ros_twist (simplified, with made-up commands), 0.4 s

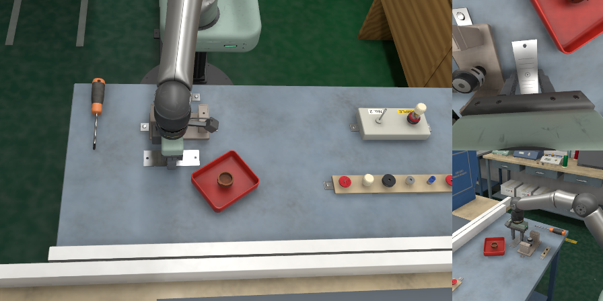R 645 -84 12, 0 0 -100, 100 0 0, 43. Base. Camera 1269 -106 1067, -51 13 -85, 7 99 10

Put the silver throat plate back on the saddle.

twist: {linear: {x: -0.004, y: 0.000, z: 0.037}, angular: {x: 0.00, y: 0.00, z: 0.00}}
gripper: {position: 0.033}
cmd_vel: {linear: {x: 0.000, y: 0.000}, angular: {z: 0.000}}
